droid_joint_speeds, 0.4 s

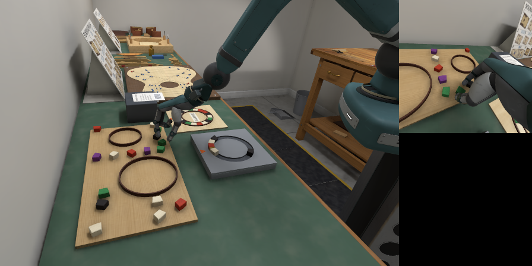R joints -16 47 105 -14 35, 648 199 45, 8 38 -92, 98 -20 0, 14, tips 15 26 124, 15 67 125, 7 44 74. Torso joints 681. Base. Camera 376 767 429, 23 -83 -51, -95 -31 6

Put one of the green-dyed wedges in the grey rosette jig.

[0.00, 0.09, -0.05, -0.03, -0.01, 0.87, 0.000, 0.006, 0.000, 0.000, -0.005, 0.000, 0.000, 0.000, 0.000, 0.000, 0.000, 0.000, 0.000]
